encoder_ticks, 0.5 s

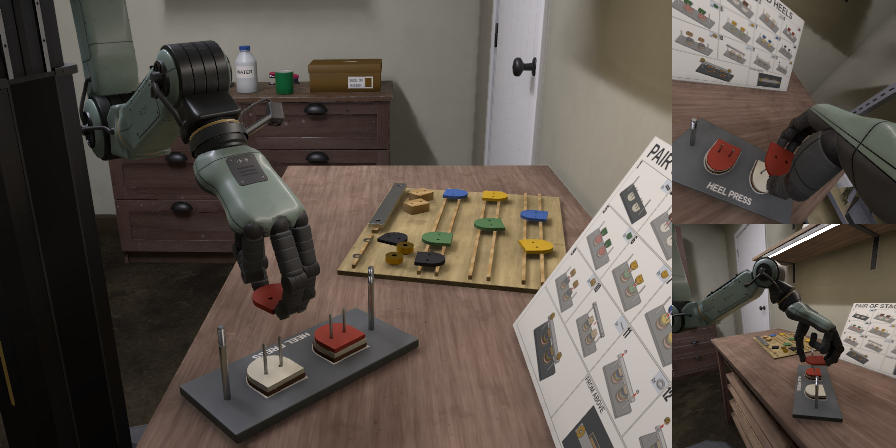R joints 40 2 113 1 -78 -1, 480 -304 124, 1 1 -100, 78 -63 0, 50, tips 20 20 149, 31 87 150, 8 91 150, -13 52 67. Torso joints 751. Base. Camera 737 -925 452, -27 90 -35, 96 28 -2
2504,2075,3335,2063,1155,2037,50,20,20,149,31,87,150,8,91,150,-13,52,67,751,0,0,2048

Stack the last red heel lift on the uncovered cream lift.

2518,2063,3280,2057,1222,2037,35,20,31,148,30,81,149,8,85,148,-13,52,67,751,0,0,2048
